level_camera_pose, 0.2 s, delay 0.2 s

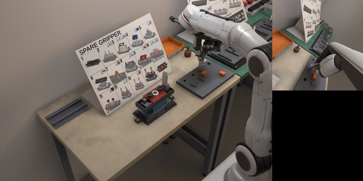R 275 841 1163, 0 100 1, 74 0 67, 0, tips 21 53 176, 23 77 177, 9 62 93, -14 58 82, -30 59 74. Base. Camera 942, -3 67 74, 100 4 0
R569710541500600501574500567000t500500500i500500500m500500500r500500500l500500500 B500500500

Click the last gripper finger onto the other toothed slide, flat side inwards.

R569703541t502520493i503480492m500502497r499502498l500500499
